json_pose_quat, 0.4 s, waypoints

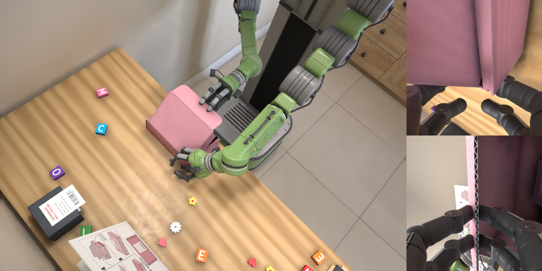R 540 23 168, 100 5 -4, -4 0 -100, 0, tips 18 -6 146, 18 7 146, -18 7 146, -18 -6 146. L 723 93 59, 30 -58 -76, 14 82 -56, 22, tips 18 16 147, 18 -21 148, -18 -16 147, -18 16 146. Base. Camera 1057 356 1140, -39 -24 -89, -70 70 13
{"right": {"position": [0.540, 0.023, 0.168], "rotation": [0.503, -0.521, 0.496, -0.479], "gripper": 0.000, "thumb": [0.018, -0.006, 0.146], "index": [0.018, 0.007, 0.146], "middle": [-0.018, 0.007, 0.146], "ring": [-0.018, -0.006, 0.146]}, "left": {"position": [0.723, 0.093, 0.059], "rotation": [0.165, 0.020, 0.938, -0.303], "gripper": 0.022, "thumb": [0.018, 0.016, 0.147], "index": [0.018, -0.021, 0.148], "middle": [-0.018, -0.016, 0.147], "ring": [-0.018, 0.016, 0.146]}, "base": [0.000, 0.000, 0.000]}

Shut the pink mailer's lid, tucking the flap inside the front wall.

{"right": {"position": [0.539, 0.023, 0.171], "rotation": [0.482, -0.540, 0.517, -0.457], "thumb": [0.018, -0.007, 0.146], "index": [0.018, 0.008, 0.146], "middle": [-0.018, 0.008, 0.146], "ring": [-0.018, -0.007, 0.146]}, "left": {"position": [0.723, 0.093, 0.058], "gripper": 0.015, "thumb": [0.019, 0.016, 0.147], "index": [0.018, -0.015, 0.147], "middle": [-0.018, -0.016, 0.146]}}
